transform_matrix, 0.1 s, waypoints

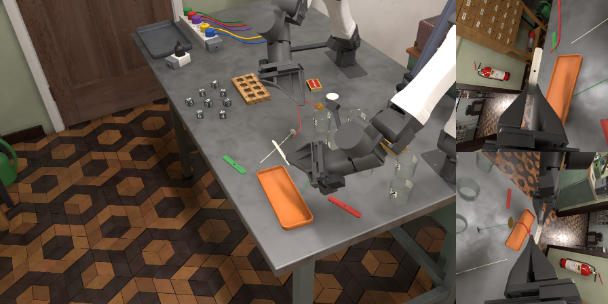R 400 144 210, 20 73 -65, 47 51 72, 0. L 462 245 137, 76 -45 -48, -58 -11 -81, 14. Camera 748 987 828, -15 -75 -64, -96 26 -9
right matrix: -0.858 0.472 0.203 0.400 0.454 0.509 0.732 0.144 0.242 0.720 -0.650 0.210; gripper: 0.000
left matrix: -0.309 -0.577 0.756 0.462 -0.888 -0.110 -0.447 0.245 0.342 -0.809 -0.478 0.137; gripper: 0.014

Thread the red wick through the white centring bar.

right matrix: -0.842 0.484 0.238 0.416 0.470 0.440 0.765 0.158 0.265 0.756 -0.598 0.206
left matrix: -0.307 -0.579 0.755 0.462 -0.888 -0.111 -0.446 0.245 0.342 -0.808 -0.480 0.136; gripper: 0.011
